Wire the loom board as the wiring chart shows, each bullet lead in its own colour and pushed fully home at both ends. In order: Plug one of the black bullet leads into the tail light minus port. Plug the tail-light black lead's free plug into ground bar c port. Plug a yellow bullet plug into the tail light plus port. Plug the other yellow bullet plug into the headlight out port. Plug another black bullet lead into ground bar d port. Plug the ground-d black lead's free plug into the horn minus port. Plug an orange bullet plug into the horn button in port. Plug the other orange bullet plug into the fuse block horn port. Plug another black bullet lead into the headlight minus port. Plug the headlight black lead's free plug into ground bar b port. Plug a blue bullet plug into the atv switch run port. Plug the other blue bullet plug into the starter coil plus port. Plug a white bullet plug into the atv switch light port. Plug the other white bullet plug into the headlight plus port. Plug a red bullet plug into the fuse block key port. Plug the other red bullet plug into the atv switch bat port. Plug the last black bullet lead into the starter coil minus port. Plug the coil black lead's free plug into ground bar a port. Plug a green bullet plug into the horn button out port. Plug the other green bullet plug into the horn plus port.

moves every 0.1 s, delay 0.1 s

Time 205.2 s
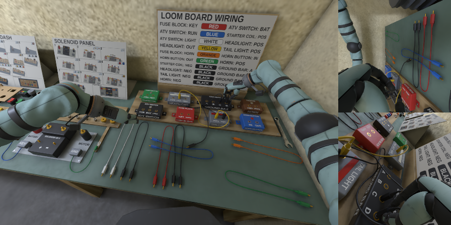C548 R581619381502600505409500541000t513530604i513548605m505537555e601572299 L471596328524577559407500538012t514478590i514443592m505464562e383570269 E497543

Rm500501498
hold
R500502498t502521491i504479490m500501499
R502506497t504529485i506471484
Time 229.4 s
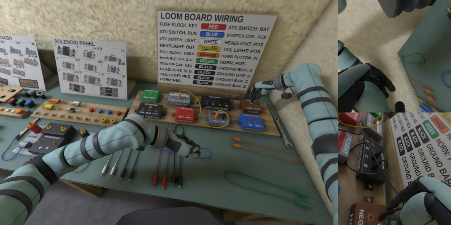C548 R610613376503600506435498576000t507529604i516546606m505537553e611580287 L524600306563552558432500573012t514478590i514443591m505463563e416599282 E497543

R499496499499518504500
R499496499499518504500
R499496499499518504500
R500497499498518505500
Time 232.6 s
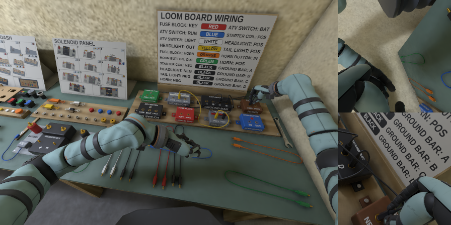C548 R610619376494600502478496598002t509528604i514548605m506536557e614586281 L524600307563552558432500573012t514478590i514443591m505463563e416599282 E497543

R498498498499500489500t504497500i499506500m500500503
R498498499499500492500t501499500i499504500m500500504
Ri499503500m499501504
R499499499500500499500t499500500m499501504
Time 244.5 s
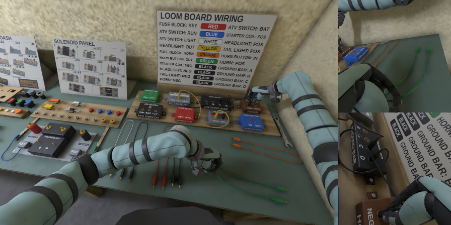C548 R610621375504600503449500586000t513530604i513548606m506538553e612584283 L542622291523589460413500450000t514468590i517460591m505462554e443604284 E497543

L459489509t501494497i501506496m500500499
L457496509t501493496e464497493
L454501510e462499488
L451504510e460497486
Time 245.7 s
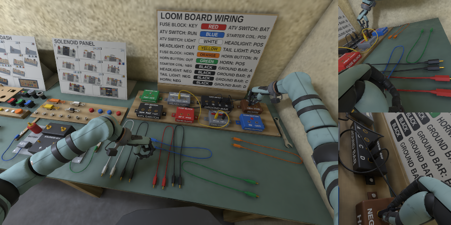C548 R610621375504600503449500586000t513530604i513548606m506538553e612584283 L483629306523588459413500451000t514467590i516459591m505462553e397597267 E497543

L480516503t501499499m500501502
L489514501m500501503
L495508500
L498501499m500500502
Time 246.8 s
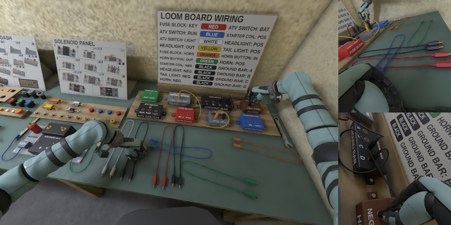C548 R610621375504600503449500586000t513530604i513548606m506538553e612584284 L475636307523588459413500451000t514471590i516453591m505464559e394598262 E497543

Lm500499503
hold
hold
hold
hold
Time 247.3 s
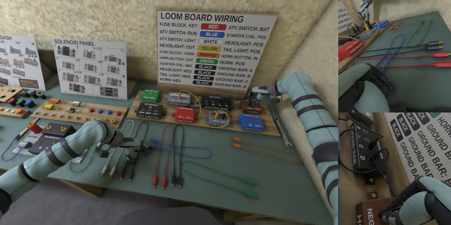C548 R610621375504600503449500586000t513530604i513548606m506538553e612584284 L475636307523588459413500451014t514479591i514442592m505463562e394598262 E497543

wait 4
L499497499
L499490498
L499480498
L500467499
L500460499
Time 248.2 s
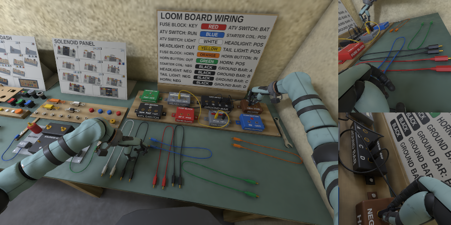C548 R610621375504600503449500586000t513531604i513548606m506538553e612584283 L475632307523588459413500451014t514479591i514442592m505463562e393596263 E497543

L499472498
hold
hold
hold
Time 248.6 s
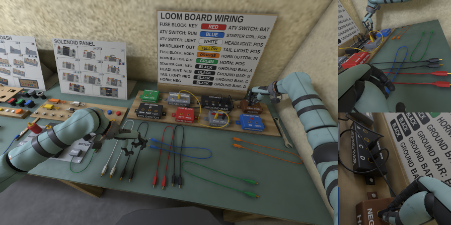C548 R610621375504600503449500586000t513531604i513548606m506538553e612585284 L475621307523589459413500451014t514479591i514442592m505463562e391590266 E497543

Rt503528486i506472485m500499501
Rt502515494i503485493m500499504
Rt500498499i500502499m500499507
Rt499492500i499508500m499499508
Rt499491500i498509500
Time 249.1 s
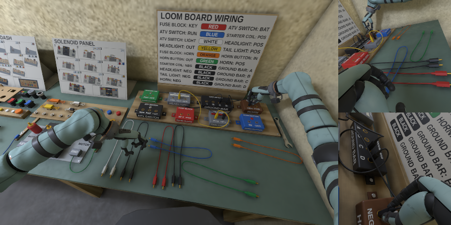C548 R610621376504600503449500586002t513529604i514550605m506537557e612584284 L475621307523588459413500451014t514479591i514442592m505463562e391590266 E497543

Rt500491500i499508500m499499504
Rt500496500i499504500m500500504
Rt500499500i500502500
Rt500501500m500501502
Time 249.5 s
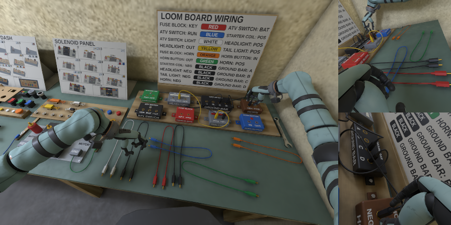C548 R610620376504600503449500586013t513521604i512557605m505536563e612584284 L475621308523588459413500451014t514479591i514442592m505463562e391590266 E497543

Ri500499500
hold
Rm500501500
R499495499
R499490499
R499484499
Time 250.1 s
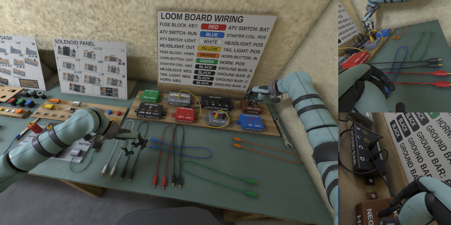C548 R610620376504600503449500586013t513522604i513557605m505537563e612584284 L475621308523588459413500451014t514479591i514442592m505463562e391590266 E497543

R500478499m500500499
R500475498
R499473498
R499478499
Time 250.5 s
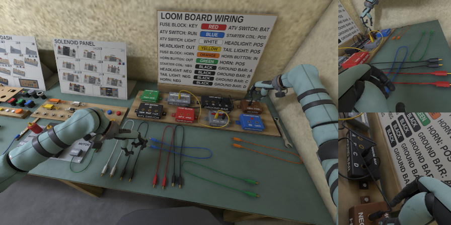C548 R610612376505600503449500586013t513522604i513557605m505537563e614581284 L475621308523588459413500451014t514479591i514442592m505463562e391590266 E497543

R500489499
hold
hold
L500498499
hold
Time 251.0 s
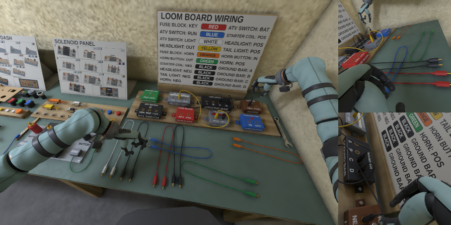C548 R610607376505600503449500586013t513522604i513557605m505537563e614579285 L475621308523588459413500451014t514479591i514442592m505463562e391590266 E497543

R495496499500501499500
R485492501499503498500
R472487502499505497500
R458482502500507496500
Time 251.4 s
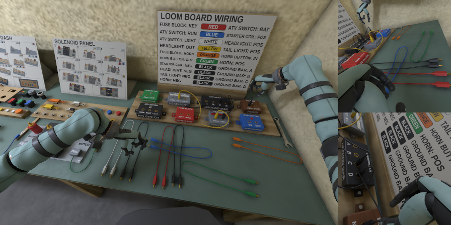C548 R606605376507600502452502588013t513522604i513557605m505537563e614578286 L475621308523588459413500451014t514479591i514442592m505463562e391590266 E497543

R445478500502510496500
R435474497505512497500
R428473491509513499500
R424473485512512503500e489499510
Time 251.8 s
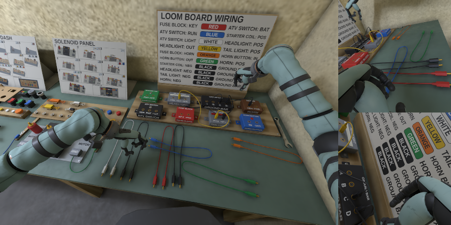C548 R581595376513599505466499594013t513522604i513557605m505537563e611578289 L476621308523588459413500451014t514479591i514442592m505463562e391590266 E497543

R426475479514511507500e491497509
R432477474515508510500e491498508
R442480472513505512500e492499506
R455484474510503512500e494499505
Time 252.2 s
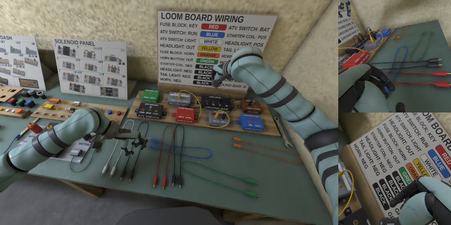C548 R550585368505597525482476595013t513522604i513557605m505537563e607577293 L476621308523588459413500451014t514479591i514442592m505463562e391590266 E497543

R470489481507502509500e496499504
R485494489504500505500e498500502
R496497496501500502500
hold
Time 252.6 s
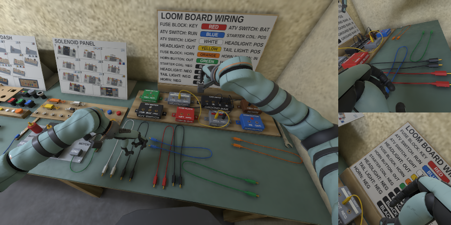C548 R538581361496594534487465593013t513522604i513557605m505537563e605577294 L476621308523588459413500451014t514479591i514442592m505463562e391590266 E497543

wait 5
R501499499
hold
hold
hold
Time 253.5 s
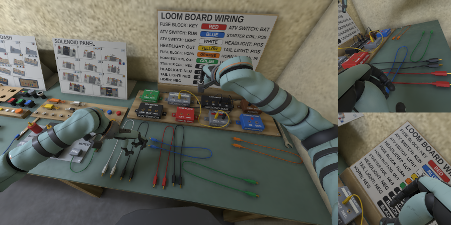C548 R538581361496594534487466593013t513522604i513557605m505537563e605577294 L476621308523588459413500451014t514479591i514442592m505463562e391590266 E497543

R500498499e491515499
Re479533497
Re470540496
R500499499500500500500e464540495
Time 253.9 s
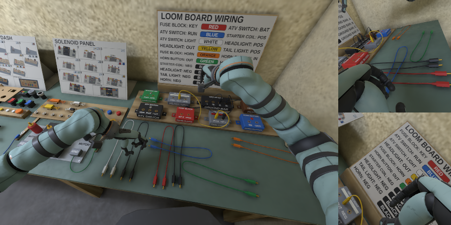C548 R538581361495594534487466593013t513522604i513557605m505537563e601584294 L476621308523588459413500451014t514479591i514442592m505463562e391590266 E497543

Re460537494
Re457532493
Re454528492
Re461519493
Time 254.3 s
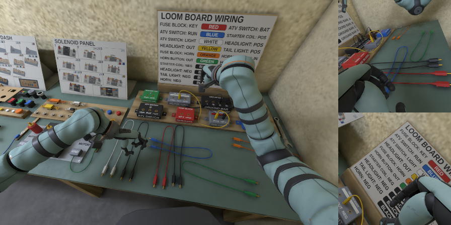C548 R538581361495594533487466593013t513522604i513557605m505537563e584600291 L476621308523588459413500451014t514479591i514442592m505463562e391590266 E497543

R500499499
hold
hold
hold
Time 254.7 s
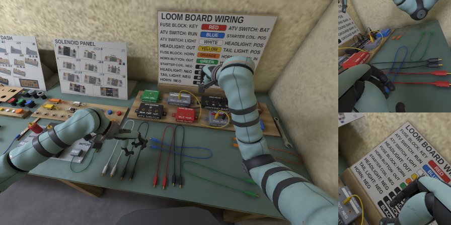C548 R538582361495594534487466593013t513522604i513557605m505537563e575605289 L476621308523588459413500451014t514479591i514442592m505463562e391590266 E497543

hold
B501499495
B502497482
B503494465
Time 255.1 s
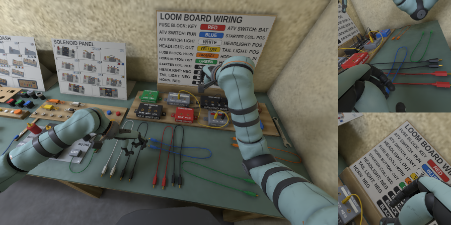C548 R538582362496594534487466593013t513522604i513557605m505537563e574605290 L476621308523588459413500451014t514479591i514442592m505463562e391590266 E497543

B504492451
B505490441
B506488435
B506487432
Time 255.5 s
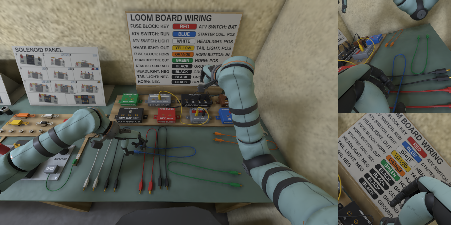C548 R539582362496594534487466593013t513522604i513557605m505537563e573605290 L476621308523588459413500451014t514479591i514442592m505463562e390590263 E497543

B506488435
B505490442
B504492452
B503494466
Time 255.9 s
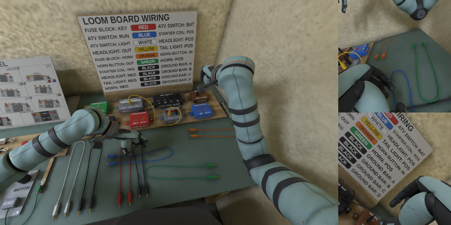C548 R538582361495594534487466593013t513522604i513557605m505537563e572605290 L475621307523588459413500451014t514479591i514442592m505463562e389590263 E497543

B502497482
hold
hold
hold
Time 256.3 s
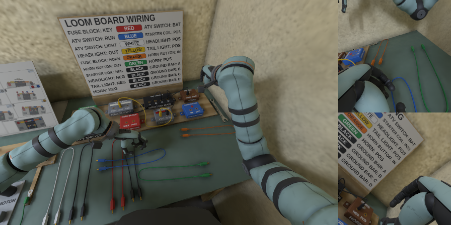C548 R538582361495594534487466593013t513522604i513557605m505537563e574605289 L475621308523588459413500451014t514479591i514442592m505463562e391590266 E497543

hold
hold
hold
E510501
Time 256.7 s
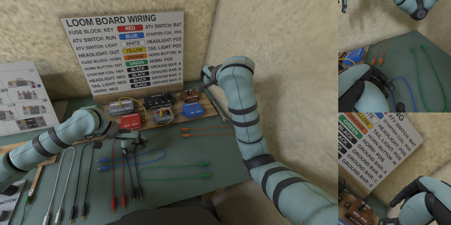C548 R538582362495594534487466593013t513522604i513557605m505537563e575605289 L476621308523588459413500451014t514479591i514442592m505463562e391590266 E497543

E532501
E556500
E566500
E553500
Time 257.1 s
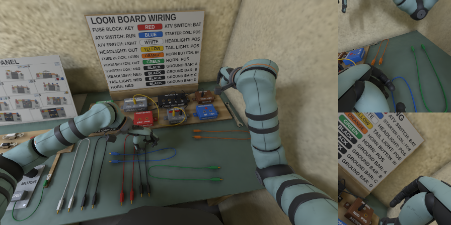C548 R557582355500594534501466594013t513522604i513557605m505537563e583605278 L488621311517588456407500464014t514479591i514442592m505463562e398590283 E506543

hold
hold
hold
hold
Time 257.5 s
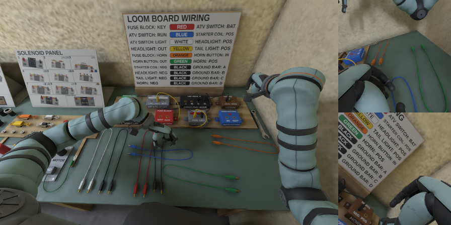C548 R575582346505594534514466593013t513522604i513557605m505537563e589605267 L499621313510588454402500478014t514479591i514442592m505463562e407591297 E514543

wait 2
L501496499500499500500t500499500i500501500
L503486499501492501500t500497499i500502499
L506476500503485503500t500490496i501509496m500500498
L512474501503483503500t500497499i500503499m500500501
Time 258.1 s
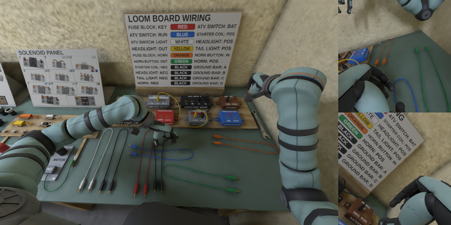C548 R575582346505594534514466593013t513522604i513557605m505537563e589605266 L500618313513589456405499470012t514478591i514443591m505463562e406589298 E514543

L519479503503482503500t501491497i502509497m500500498
L525485504503482503500t500504502i499497502m500500501
L529489505503482503500
L532493506503482503500e531505516
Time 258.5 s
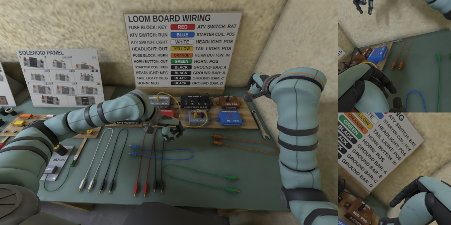C548 R575582346505594534514466593013t513522604i513557605m505537563e589605267 L510610315519592465416496446004t515473589i515448590m505463561e409584304 E514543

L534497506504482502500m500500501
L536502506504482502500
L538505507503482503500
L538508507503482503500
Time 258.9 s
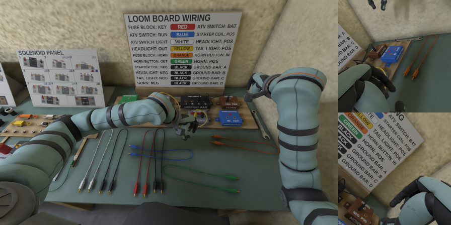C548 R575582346505594534514466593013t513522604i513557605m505537563e589605266 L525610319523594475434496425010t514477591i514445591m505463562e424586310 E514543

L537511507504482503500
L534514506504482503500
L532515505503481503500
L528517505503481503500
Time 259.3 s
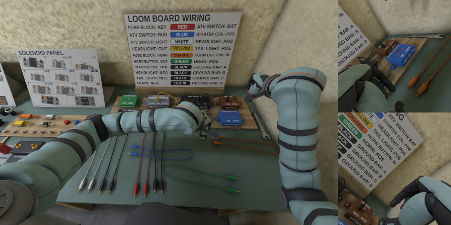C548 R575582346505594534515466593013t513522604i513557605m505537563e589605266 L541616323524596486457497410010t514477591i514444591m505463562e444589313 E514543

L524519504503483503500
L519522503503487502500
L513523502502491502500
L506516500501495501500
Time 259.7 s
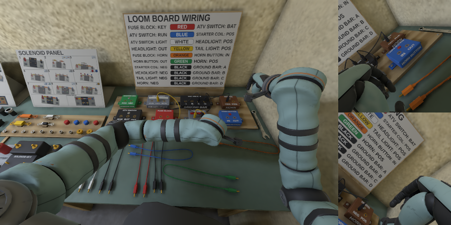C548 R575582346505594534515466593013t513522604i513557605m505537563e588605266 L551625325522597495478500402010t514477591i514444591m505463562e460593309 E514543

hold
hold
hold
L501510498500501499500
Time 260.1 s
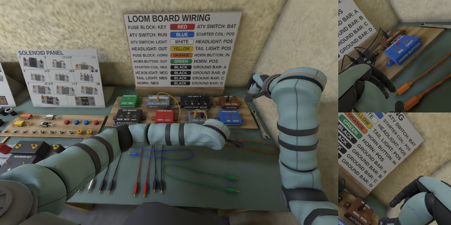C548 R575582346505594534514466593013t513522604i513557605m505537563e589605266 L552628325522597496481500402010t514477591i514444591m505463562e463595307 E514543

L502521496
L501520496
L500515497500500499500
L500510498
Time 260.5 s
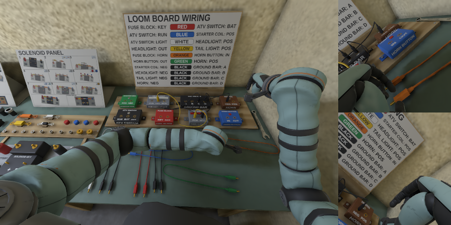C548 R575582346505594534514466593013t513522604i513557605m505537563e588605266 L553635324523597496481500402010t514477591i514444591m505463562e463597306 E514543

L499507499
hold
hold
L499500500
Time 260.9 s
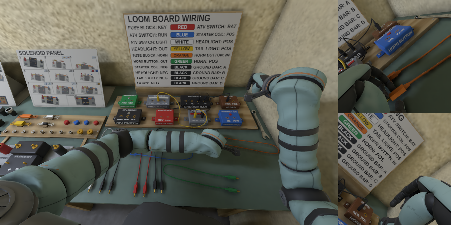C548 R575582346505594534514466593013t513522604i513557605m505537563e589605267 L553638324524597496481501402010t515477590i514444591m505463562e463598305 E514543

hold
Lt500498500i500502500
Lt500495500i501505500
L500500500
Li501504500
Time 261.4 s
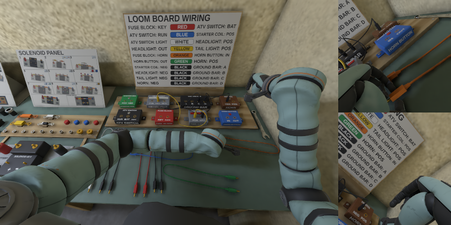C548 R575582346505594534514466593013t513522604i513557605m505537563e589605267 L553638325524597496481500402007t515475590i515447591m505463562e463598305 E514543

Li500504501
Lt500502500i499500500
Lt500500499i500502499m500500499
Lt500497498i501505497m500500497
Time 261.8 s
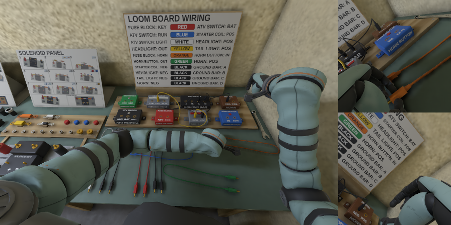C548 R575582346505594534514466593013t513522604i513557605m505537563e589605267 L553638325524597496481501402004t515473590i515450591m505463562e463598305 E514543

Lt500494497i501507496
Li501506497m500500497
Lt501492498i501506498m500500497
Lt500495499i500503500
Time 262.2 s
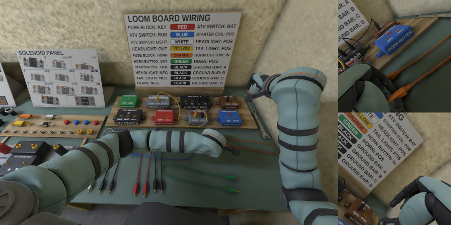C548 R575582346505594534514466593013t513522604i513557605m505537563e589605267 L553638324523597496481500402002t515473589i516452590m505463559e463598305 E514543

Lt500498500i500501501m500500497
Lt500497499i500502499
Lt501496499i501504499m500500497
Lt501495498i501505498
Lt501494498m500500498
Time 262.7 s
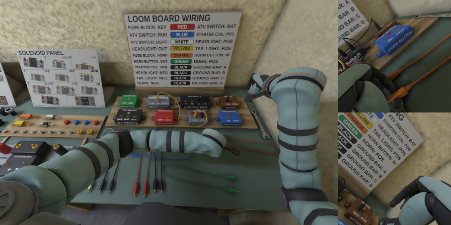C548 R575582346505594534514466593013t513522604i513557605m505537563e589605267 L553638325523597496481500402002t515472589i516452591m505463555e463598305 E514543

Lt501493497i501506497m500499498
L499498499
L499496499t501492497i501507497
L499493500t501493498i501506498
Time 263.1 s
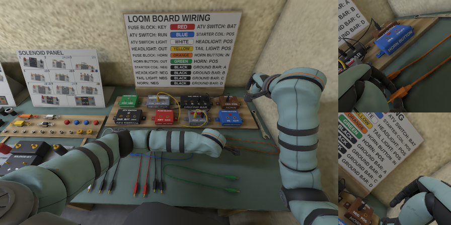C548 R575582346505594534514466593013t513522604i513557605m505537563e588605266 L553638324523597496481500402002t515472589i516452591m505462553e463598305 E514543

L499490499t500496499i500503499e501494504
L499489499t500497499
L500492499m500500501
L500496499
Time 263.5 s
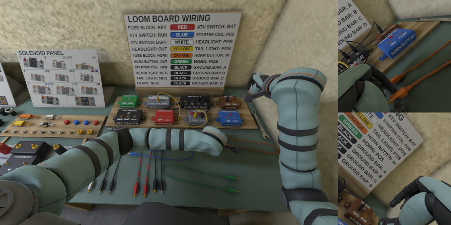C548 R575582346505594534514466593013t513522604i513557605m505537563e589605266 L553635325523597496481500402003t515472590i515452591m505462553e463597306 E514543

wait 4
L500498499
hold
hold
hold
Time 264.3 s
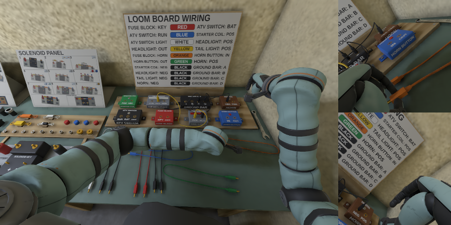C548 R575582346505594534514466593013t513522604i513557605m505537563e588605266 L553634324523597496481500402003t515472590i515452591m505462554e463597306 E514543

L496487500498503495500t501494497i501505498m500500501
R498499498501499500500 L492475501495506490500t501491496i501508496
R493500494503494503500 L487472501494508488500m500500499
R488501489506490507500 L484472502494509487500t502489495i502509495
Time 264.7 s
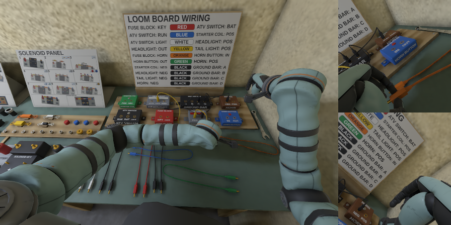C548 R574582346504594535513465593013t513522604i513557605m505537563e589605266 L551628325532594490475498403002t515472590i515453591m505462554e458596308 E514543

R480502482507488508500 L481474502494509486500t502487494i502511494
R472505476507487508500 L478476502493508486500t502486492i503513492
R466507472507487508500 L477478502493509486500t502484491i502514491
R462509471507487508500 L476480502493509486500t503483489i502516489
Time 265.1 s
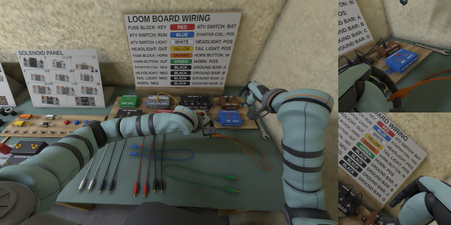C548 R564584338486589543501456590013t513522604i513557605m505537563e589611257 L543617325548584476461496408001t514471590i517453591m505462553e442594310 E514543

R460510471507488507500 L477483503493509486500t503482489
R460512472506488507500 L478486503493509486500
R462513475506487508500 L481489502493509486500
R463515478507487508500 L484492501493509486500
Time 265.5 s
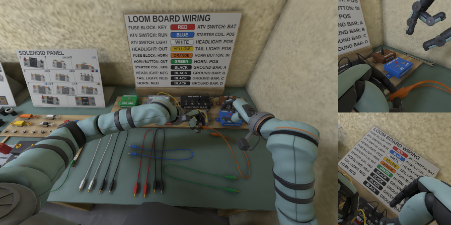C548 R547589326469582548490447584013t513522604i513557605m505537563e585620244 L534610326560569460448496415000t514470589i516453591m505462553e426591308 E514543

R467517485506489507500 L489496501494509486500
R473517492504492506500 L493499502494508487500
R485510497502495503500e501502490 L496500501496504492500t503485491i503515490e496501498
R495503499 L499500500t503489494i502511494m500499499
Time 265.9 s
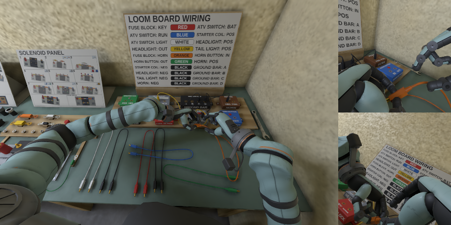C548 R534596321455574549484439578013t513522604i513557605m505537563e580626231 L530608327567552447438500422000t514470589i516453591m505462553e418591305 E514543

Lt502493497i501507497
L501498498i501507496
hold
Lt502492496
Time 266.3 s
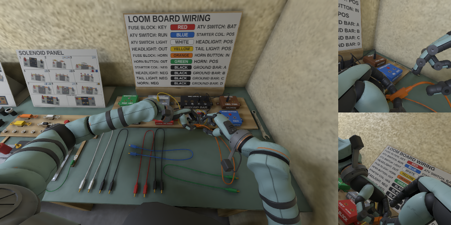C548 R533597321454574549484439578013t513522604i513557605m505537563e581625231 L530608327567552447438500422002t514471590i515453591m505461552e418591305 E514543

hold
L501499498
hold
hold
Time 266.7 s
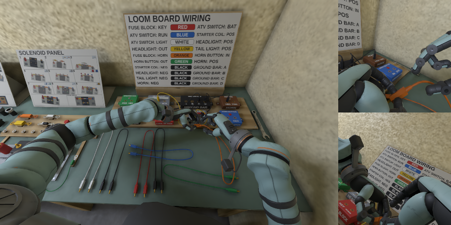C548 R533597321454574549483439578013t513522604i513557605m505537563e581625231 L530608327567552447438500422002t515471590i516453591m505461552e418591305 E514543

hold
R499505503 L500499499501496495500
R497512506 L499499498502492492500
R496513506 L499498498502494494500
R496510505
